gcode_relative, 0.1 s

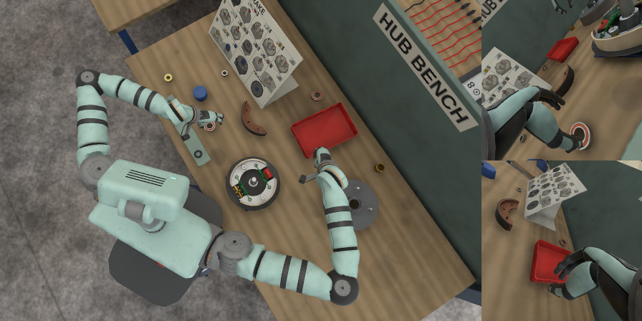R 490 -342 152, 0 0 -100, 94 34 0, 16, tips 13 25 105, 20 53 105, 5 54 106. L 442 71 72, 0 -1 -100, -72 69 -1, 60, tips 12 -3 104, 20 -76 106, 5 -76 105. Base. Camera 177 -212 1235, 16 9 -98, 49 -87 0

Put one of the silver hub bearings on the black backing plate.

T1 G91 G1 X-0.2 Y0.4 Z0.2
T2 G91 G1 X0.8 Y4.2 Z-4.1 A0.2 B-0.1 C-0.2 S60.2
